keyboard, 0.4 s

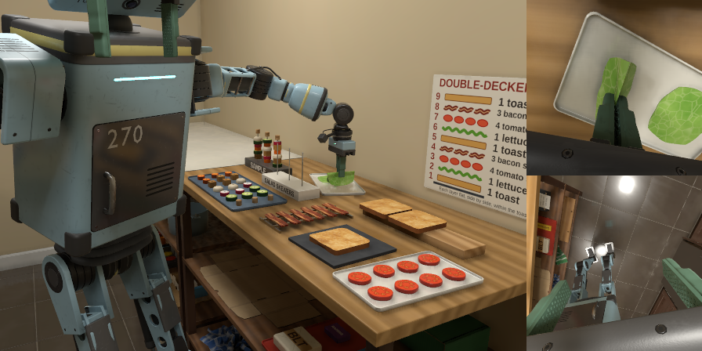R -170 -11 648, 0 100 0, -54 0 -84, 110. L 268 396 1537, 0 100 0, -31 0 95, 3. Base. Camera 457, 0 25 97, 100 0 0

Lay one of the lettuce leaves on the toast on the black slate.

L> d7 r28 s57 q15 z2
